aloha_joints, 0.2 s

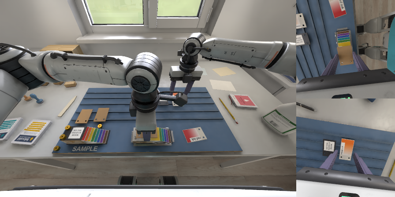R joints 97 32 -100 85 -83 85 -128, 520 -163 62, 0 0 -100, 1 -100 0, 66. L joints 92 15 -86 117 94 -93 13, 311 5 88, 0 -1 -100, -100 -2 0, 57. Torso joints 241. Base. Head 0 49. Camera 148 0 458, 66 0 -75, 0 -100 0
[1.611, 0.266, -1.502, 2.044, 1.639, -1.618, 0.225, 0.45, 1.694, 0.554, -1.738, 1.483, -1.457, 1.482, -2.241, 0.52, 0.241, 0.000, 0.000, 0.000, 0.001, 0.850]

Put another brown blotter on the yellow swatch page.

[1.610, 0.277, -1.502, 2.052, 1.639, -1.618, 0.225, 0.42, 1.694, 0.554, -1.738, 1.483, -1.457, 1.482, -2.241, 0.52, 0.241, 0.000, 0.000, 0.000, 0.000, 0.849]
